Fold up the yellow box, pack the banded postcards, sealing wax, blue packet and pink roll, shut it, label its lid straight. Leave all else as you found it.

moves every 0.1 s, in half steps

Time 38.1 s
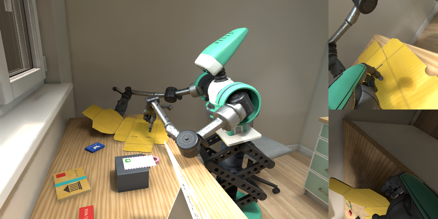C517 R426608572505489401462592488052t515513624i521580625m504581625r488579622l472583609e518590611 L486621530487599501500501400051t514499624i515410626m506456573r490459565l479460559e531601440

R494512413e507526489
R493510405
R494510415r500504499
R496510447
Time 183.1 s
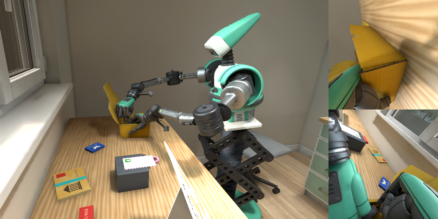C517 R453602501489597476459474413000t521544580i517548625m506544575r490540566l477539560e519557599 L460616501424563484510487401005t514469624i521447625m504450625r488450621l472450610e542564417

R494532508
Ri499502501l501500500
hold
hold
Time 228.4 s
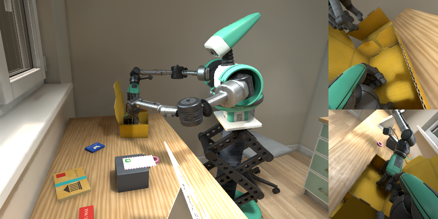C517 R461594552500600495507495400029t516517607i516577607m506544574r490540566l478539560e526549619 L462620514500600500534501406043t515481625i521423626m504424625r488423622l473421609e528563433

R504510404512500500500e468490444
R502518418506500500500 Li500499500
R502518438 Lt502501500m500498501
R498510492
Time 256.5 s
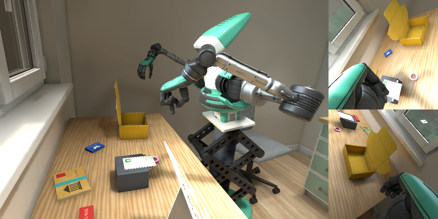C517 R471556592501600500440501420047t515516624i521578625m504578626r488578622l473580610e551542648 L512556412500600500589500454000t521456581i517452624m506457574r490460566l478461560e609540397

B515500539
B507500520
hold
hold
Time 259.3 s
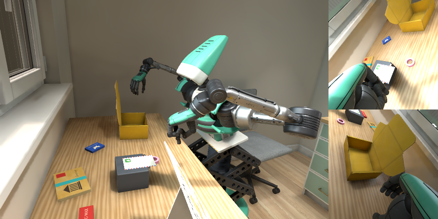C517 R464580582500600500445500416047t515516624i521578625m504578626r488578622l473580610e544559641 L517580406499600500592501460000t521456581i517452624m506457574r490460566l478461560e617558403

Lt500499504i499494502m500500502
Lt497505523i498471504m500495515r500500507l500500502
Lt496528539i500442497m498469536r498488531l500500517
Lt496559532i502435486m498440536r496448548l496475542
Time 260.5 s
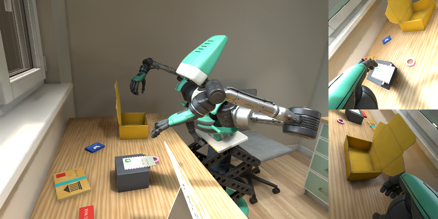C517 R463581582500600500445501416047t515516624i521578625m504578626r488578622l473580610e544559641 L516581405500600500593500462096t515534609i521373609m504371610r488371606l471379588e615558402

L403522495500474500500t500489508i500511509m500512509r500512509
L392524496500470500500t500492505i500506504m500510507r500507505
L392522496500468500500i500506503m500505503r500505503
L392520496499468502500i500502501m500500501r500503502
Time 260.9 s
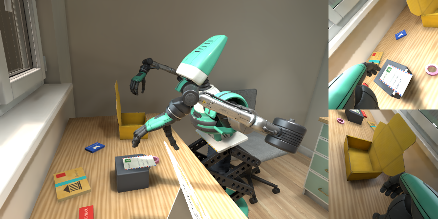C517 R463581582501600500445501416047t515516624i521578625m504578626r488578622l473580610e544559641 L495585405501600501598500481096t515522618i521384618m504385620r488383615l472388596e596568392

L392522496497470501500t500501500i500505503m500501500
L392522496497470501500t500505496i500501501m500501501e375566497
R500500500 L392522496498470499500t500501499e384544508
L394520497497470501500t500494502i500502501m500501500
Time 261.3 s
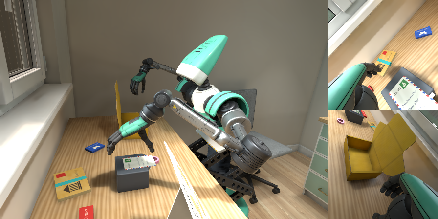C517 R463581582500600500445501416047t515516624i521578625m504578626r488578622l473580610e544559641 L474589403501600501600499502096t515524616i521387620m504385621r488385617l472388596e570582391

L394524497497470501500t500483506i500508502m500504500
L395526495497470501500t500499501i500499500m501500500
L395528495497470501500t500499501i500501501m500501501
L397526495497470501500t500507497i500495498m500498500
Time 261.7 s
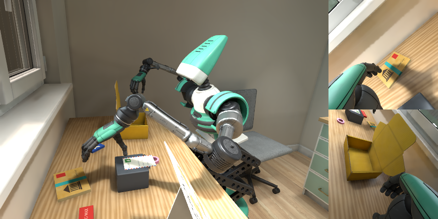C517 R463581582501600500445501416047t515516624i521578625m504578626r488578622l473580610e544559641 L453595402501600501597499522096t515517620i521388621m504387621r488385617l472388596e550586397

L396528497497470501500t500504498l500500501
L395528495497470501500
L395528495497470501500
L397526495497470501500
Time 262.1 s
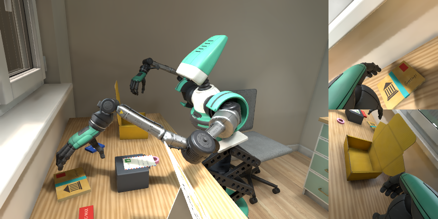C517 R463581582501600500445501416047t515516624i521578625m504578626r488578622l473580610e544559641 L432601401501600501591499542096t515520618i521386619m504386620r488385617l472388597e532585408

L421520497497476501500
L461508498
hold
hold
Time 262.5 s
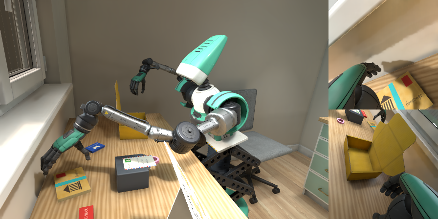C517 R463581582501600500445501416047t515516624i521578625m504578626r488578622l473580610e544559641 L421603401501600501586499551096t515520618i521386619m504386620r488385617l472388597e523582416

hold
hold
L503536497
L504572495500498500500e516530488
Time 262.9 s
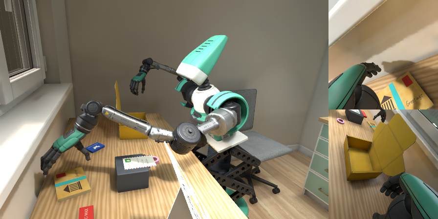C517 R463581582501600500445501416047t515516624i521578625m504578626r488578622l473580610e544559641 L421605401500600500586500551096t515520618i521386619m504386620r488385617l472388597e523583415

L506582494
L503562497
L503548499
L499540502
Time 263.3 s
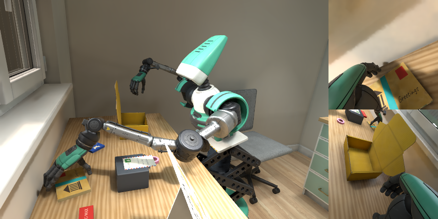C517 R463581582501600500445501416047t515516624i521578625m504578626r488578622l473580610e543559641 L422619400500600501585499552096t515520618i521386619m504386620r488385617l472388597e526589414

L500524500
hold
hold
L500506500t500496503i500505503m500504503r500505503l500504503
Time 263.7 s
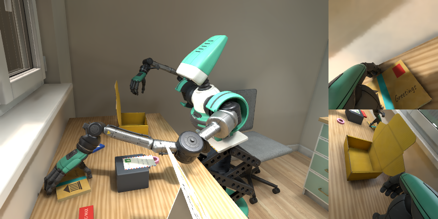C517 R463581582501600500445501416047t515516624i521578625m504578626r488578622l473580610e544559641 L422622400500600500585500552096t515520618i521386619m504386620r488385617l472389597e527591414

L500508500t500490506i500510506m500510505r500511505l500509506
L502510501t500488506i500511506m500511505r500511504l500511507
Lt500488503i500512503m500513503r500511502l500511506
Lt501500500i500511502m500514503r500511500
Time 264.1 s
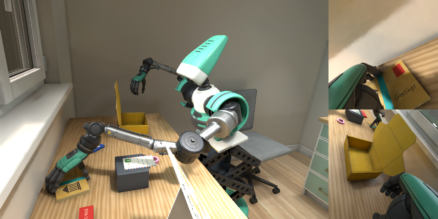C517 R463581582501600500445501416047t515516624i521578625m504578626r488578622l473580610e543559641 L422622400499600500585501552096t515513623i521397625m504389623r488398621l472402606e527591413

Lt500502499i500498499m500514502r500501500l501507503
Lm500512502r500498500
hold
Li500497499
Lm501509502
hold
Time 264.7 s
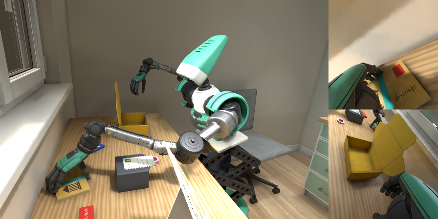C517 R463581582501600500445501416047t515516624i521578625m504578626r488578622l473580610e543559641 L422622400498600499585502552096t515515622i521393623m503392623r488398621l473407608e527591413

hold
Lm500504502
Lt500486503i500506502m500500501r500498500l499490495
Lt500472505i500514504m500505501
Lt501461503i500519504m501509501
Lt501465503r500503501
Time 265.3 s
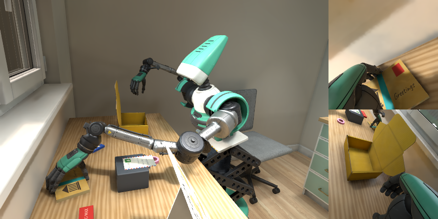C517 R464581582500600500445500416047t515516624i521578625m504578626r488578622l473580610e544559641 L422622400499600500585501552096t514508624i521394624m504392623r488395621l472398603e527591413

Lt502462503i499524505m500513503r500509502l500502502
L501508498
L501484498
L501452498m500510502
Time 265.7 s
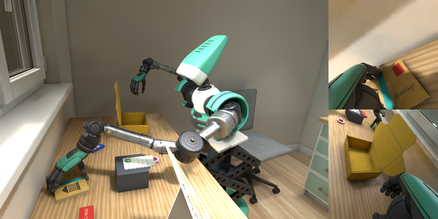C517 R464581582501600500445501416047t515516624i521578625m504578626r488578622l473580610e543559641 L422621400499600500585500552096t515508624i521394624m504395624r487395621l472399604e526590414

L500412500
L501386503
L503380503
L508388509
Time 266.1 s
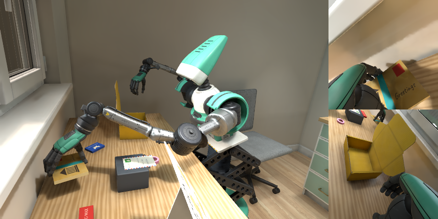C517 R463580582500600500445501416047t515516624i521578625m504578626r488578622l473580610e543559641 L422601400500600501585500552096t516508624i521395624m503396625r487397622l472400605e523581415

L528416532500502500500e508468488
L551446560500504500500t499462502m501508501
L571472576500506500500
L577484584501506498500
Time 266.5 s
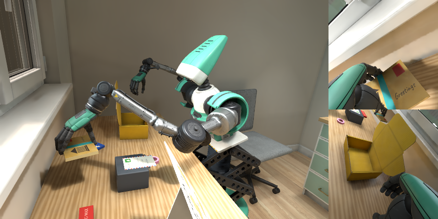C517 R463581582501600500445501416047t515516624i521578625m504578626r488578622l473580610e543559641 L431588410499600500587500550096t516508624i521395624m504396625r487397622l472400605e527579411

L578490587501506498500
L576490586501506498500
L576492586501506498500
L578490587503506499500e516508488
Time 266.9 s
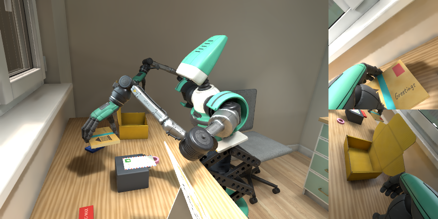C517 R463581582501600500445501416047t515516624i521578625m504578626r488578622l473580610e543559641 L446586428500600500588501547096t516508624i521395624m504396625r487397622l472400605e532583406

L578490587503508499500e517494486
L578490587501508498500t498462502r501507501e518472483
L578490587501508498500e518454483
L578490587501506498500e515444484
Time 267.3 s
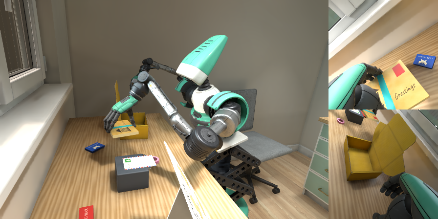C517 R463581582501600500445501416047t515516624i521578625m504578626r488578622l473580610e543559641 L462584445499600500591501542096t515508624i521395624m504396625r487396622l472400605e536579403

L577490584503506499500e511440491
L576490586503506499500e507436498
L578488587501506498500e503430503
L578488587501506498500e499424510
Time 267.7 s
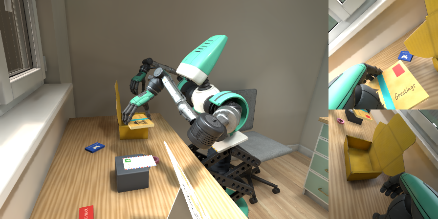C517 R463580582501600500445501416047t515516624i521578625m504578626r488578622l473580610e544559641 L477582462499600500592501538096t515508624i521395624m504396625r488396621l472400605e538566402

L575492588501508498500e496418520
L568494590503508497500e491416529
L545502600503508499500e480414546
L514512603501510498500e462428562
